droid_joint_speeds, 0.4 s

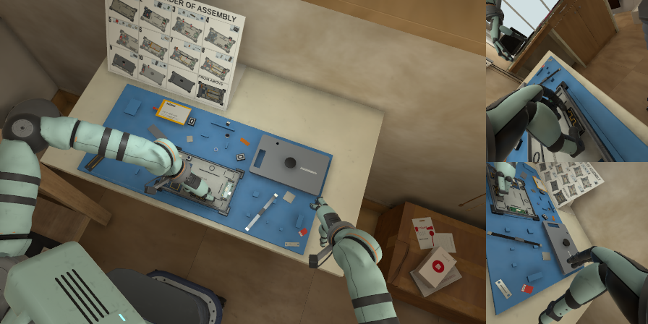R joints 75 108 -62 119 120 -55 15, 468 -345 123, 0 0 -100, 87 50 -1, 81, tips 13 -10 103, 18 89 104, 3 90 105. L joints 104 47 -94 105 120 -40 -12, 448 -19 17, 0 0 -100, 1 100 0, 20, tips 14 -16 91, 14 -61 92, 6 -37 62. Torso joints 195. Base. Camera 223 -205 996, 35 10 -93, 36 -93 3

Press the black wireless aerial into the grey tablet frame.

[0.00, 0.00, 0.00, 0.00, 0.00, 0.00, 0.00, 0.00, 0.000, 0.000, 0.000, 0.000, 0.000, 0.000, 0.000, 0.000, 0.000, -0.03, -0.01, -0.01, -0.01, -0.02, 0.01, -0.01, 0.86, -0.001, -0.013, 0.000, 0.002, 0.015, 0.000, 0.000, 0.000, 0.000, 0.000, 0.000, 0.000, 0.000]
